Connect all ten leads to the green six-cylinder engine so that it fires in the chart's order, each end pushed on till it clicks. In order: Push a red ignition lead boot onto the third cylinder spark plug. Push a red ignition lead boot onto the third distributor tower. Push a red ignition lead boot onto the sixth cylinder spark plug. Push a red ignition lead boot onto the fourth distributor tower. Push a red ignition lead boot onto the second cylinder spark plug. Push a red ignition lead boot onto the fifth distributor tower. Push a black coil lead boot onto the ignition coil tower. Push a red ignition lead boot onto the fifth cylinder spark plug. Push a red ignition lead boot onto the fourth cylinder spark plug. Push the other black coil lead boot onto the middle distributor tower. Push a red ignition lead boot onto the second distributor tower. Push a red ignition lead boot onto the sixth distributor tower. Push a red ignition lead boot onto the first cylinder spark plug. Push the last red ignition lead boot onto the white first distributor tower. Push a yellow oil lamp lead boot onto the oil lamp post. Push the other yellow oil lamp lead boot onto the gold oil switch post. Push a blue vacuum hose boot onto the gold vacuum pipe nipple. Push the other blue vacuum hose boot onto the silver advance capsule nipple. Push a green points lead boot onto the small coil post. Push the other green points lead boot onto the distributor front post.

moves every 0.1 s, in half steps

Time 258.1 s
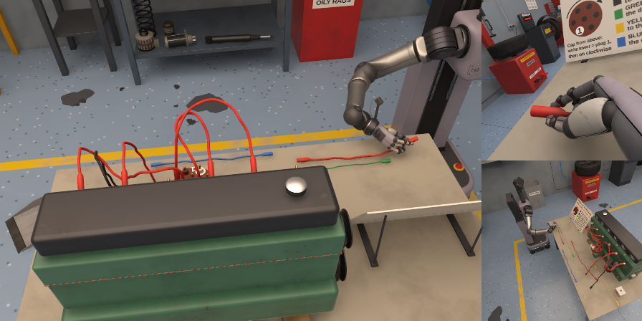C547 R636765522593536508509499400000t514534604i518557608m504529564r489550598e618756612

Rt503513494r501493497
hold
hold
hold
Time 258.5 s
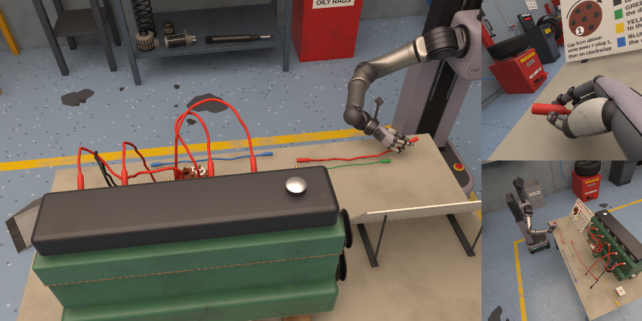C547 R636765522593536508509499400000t515538602i518560608m504529564r490544595e618756612

Rt504497502r501494496
hold
Rt503498502r501494496
Rt502501501r501494495
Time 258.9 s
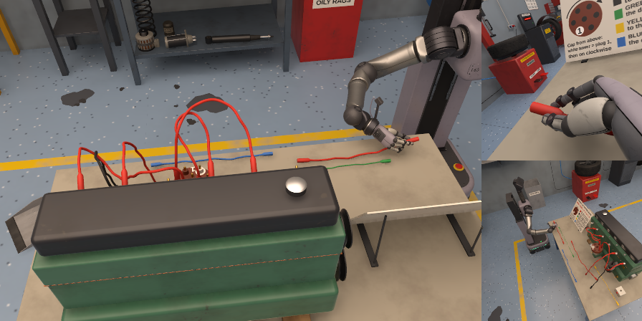C547 R636765522593536508509499400000t519532605i518556608m504529564r491538591e618756612

Rt500505499r501494495
Rt500509497r501494495
Rr501495495
hold
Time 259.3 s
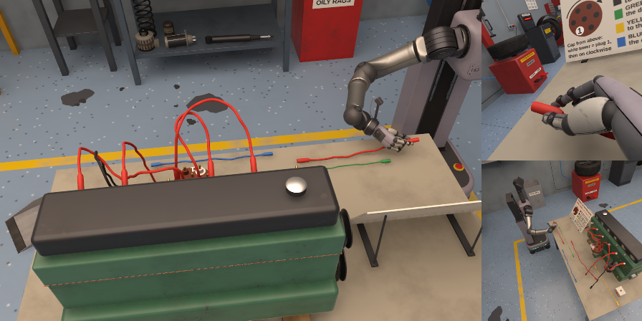C547 R636765522593536508509499400000t519533605i518557608m504529564r492533586e618756612

hold
Rt498503498r501495495
R497484500t497504497r501495495
R487456499501502501500t495504497r500495494
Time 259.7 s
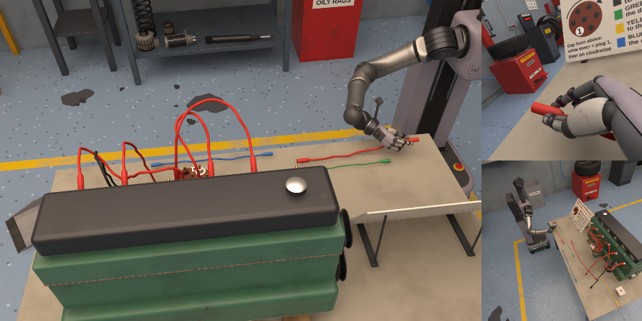C547 R636765522593536508509499400000t518532604i518556608m504528563r492530584e618756612

R474424498506504505500t496508496r500495494
R464398497510508509500t498512496e471454493
R460382496515512513500t501512496r501496495e468446490
R457370496519516518500e468440484
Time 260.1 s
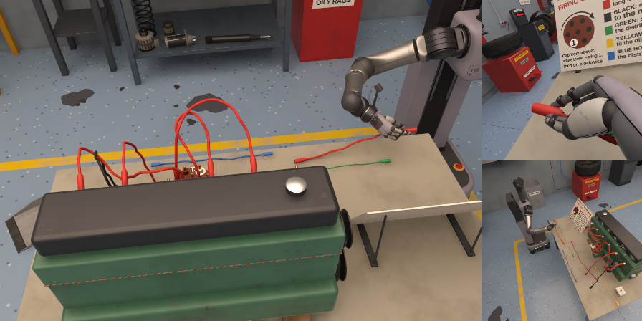C547 R630750522591540506504505400000t516534603i518556608m504528562r492529582e614750611

R456362495522518520500e466430477
R455358496524520522500e467426468
R456358495524522522500
R462360495524522522500
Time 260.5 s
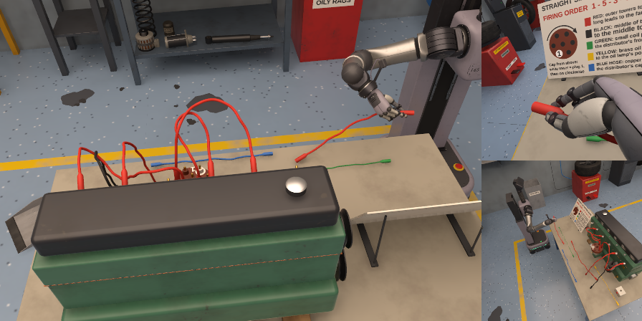C547 R622729521587550502492518402000t517536603i518556608m504528562r492529582e609739607

R480366495524522524500
R508376494523524529500
R543388491520526532500
R575398489517528535500
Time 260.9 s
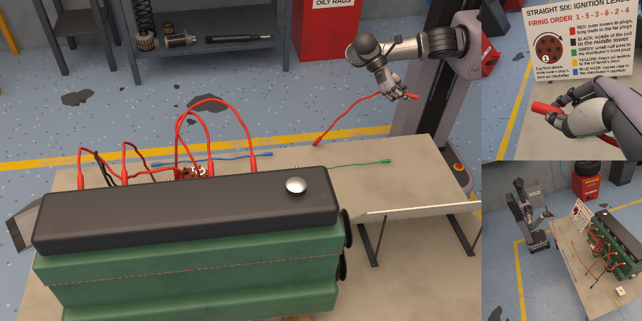C547 R623710520578562498477527407000t518536603i518556608m504528562r492529582e606728599

R597406488514530538500
R608412488513532539500
R611414488512532538500
R613414486512534538500
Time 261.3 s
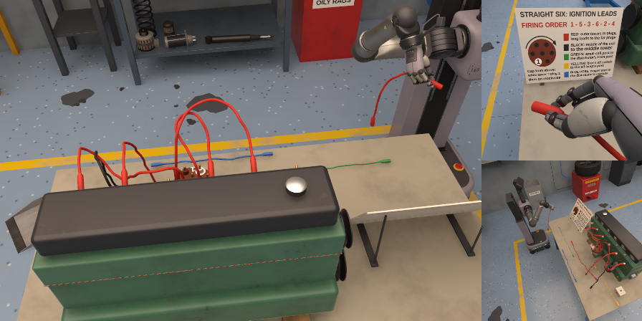C547 R638697518563577492456527414000t518536603i518556608m504528562r492529582e606716591

R613414486510534536500
R614414488507536536500
R616416489505538537500
R616416489503538535500
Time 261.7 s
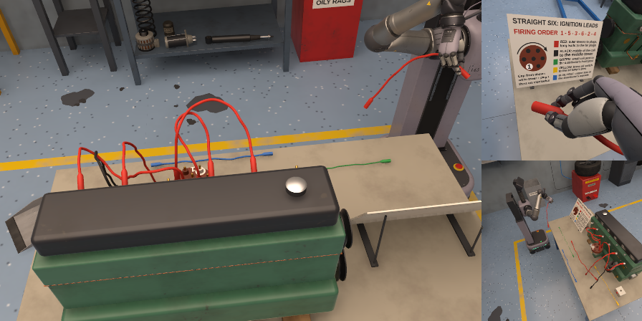C547 R655685515545588485436520426000t518536603i518556608m504528562r492529582e611698578

R597430491503532530500e574382454
R565452494501522520500e554418476
hold
hold
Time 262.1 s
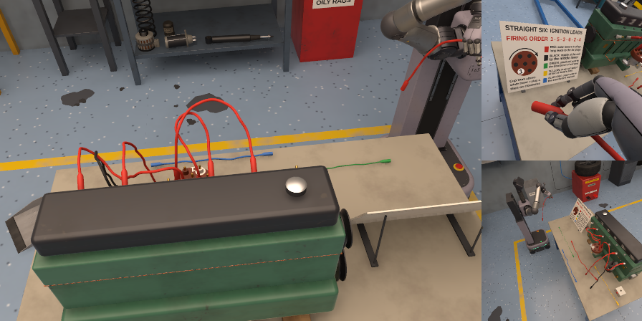C547 R664677514533592481426513434000t518536603i518556608m504528562r492529582e621683573

hold
hold
hold
hold
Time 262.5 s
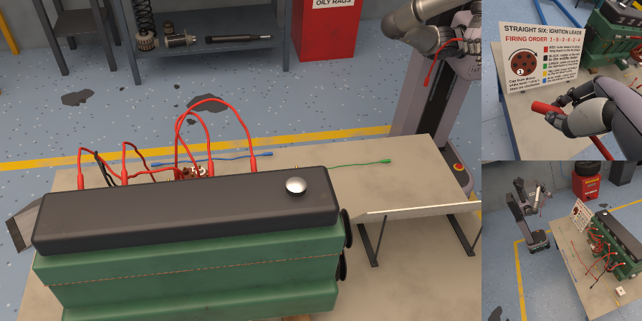C547 R664677514533592481426513435000t518536603i518556608m505528562r492529582e621683573

hold
hold
hold
hold
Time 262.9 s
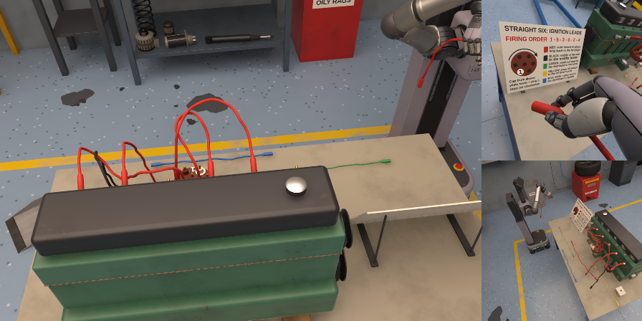C547 R664677514533592481426513434000t518536603i518556608m505528562r492529582e621683573

B500498500
B501493500
B502487500
B502481500
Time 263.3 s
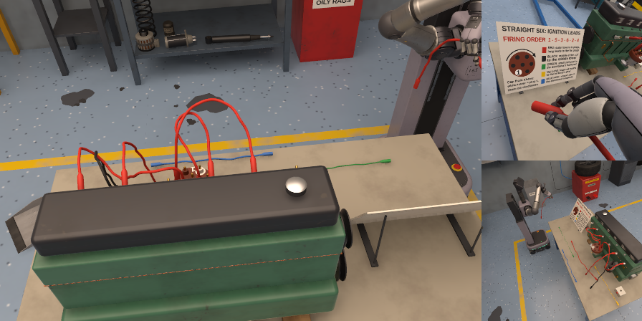C547 R661677513533592481426513434000t518536603i518556608m505528562r492529582e618683572

B502476500
B503471500
B504466500
B504461500
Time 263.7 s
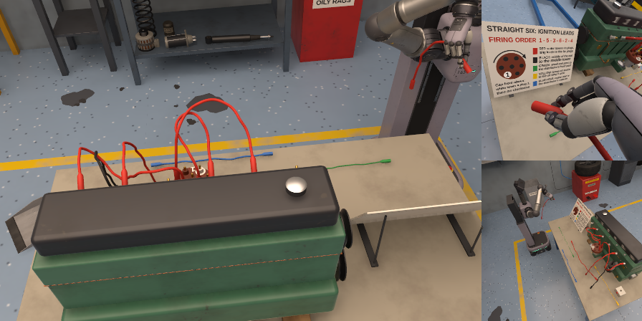C547 R649677511533592481426513434000t518536603i518556608m505528562r492529582e607683570

B505457501
B505452501
B506448500
R503500500 B506444500
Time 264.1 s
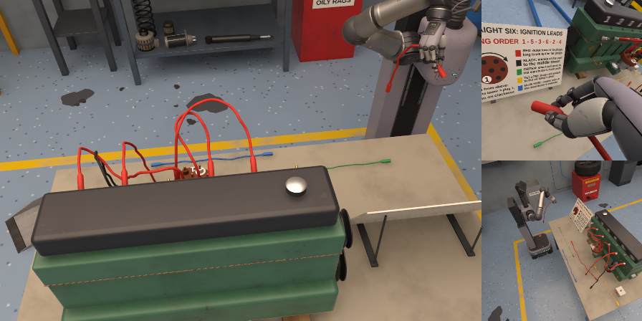C547 R632677507533592481426513434000t518536603i518556608m505528562r492529582e588683566

B506440500
B506436501
B507433501
B508431500
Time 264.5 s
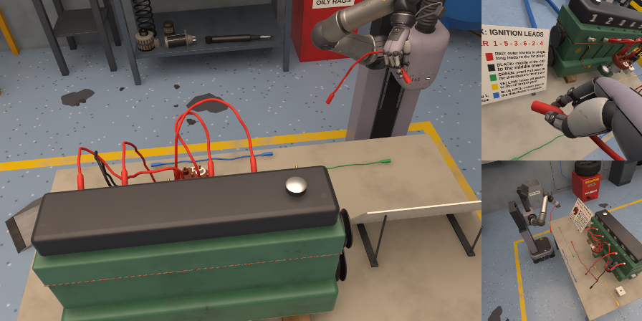C547 R603677501533592481426513434000t518536603i518556608m505528562r492529582e563683560

B508429500
B508426500
B508424501
B508423501
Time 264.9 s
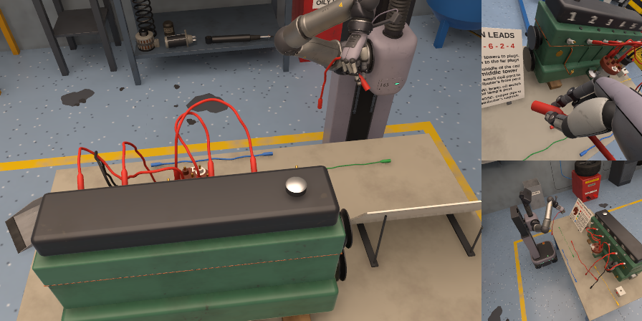C547 R573677495533592481426513434000t518536603i518556608m505528562r492529582e533683554

B508422501
B509422500
B509421500
B509421500
